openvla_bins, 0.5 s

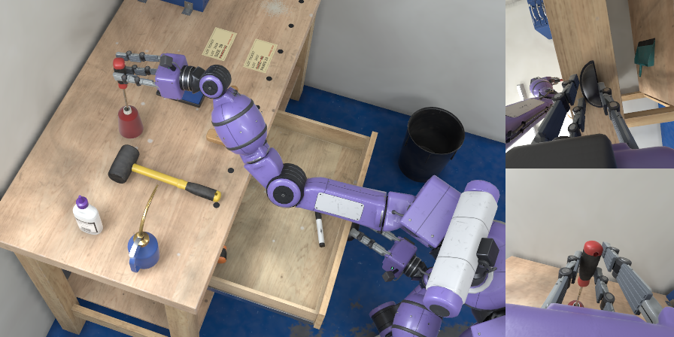R -332 -254 1723, -96 -15 23, 25 -83 49, 32. L 316 185 1961, -79 -54 28, -5 51 86, 33. Camera 1805, 4 -52 -85

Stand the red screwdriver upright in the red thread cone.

127 131 133 128 128 128 46 128 128 128 128 128 128 0
